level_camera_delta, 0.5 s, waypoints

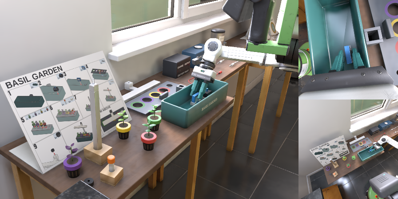R 224 556 1186, -32 86 -39, -77 0 63, 28. Base. Camera 604, 1 44 90, 100 -2 0

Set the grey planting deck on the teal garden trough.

R491448507500514496500 B500500500
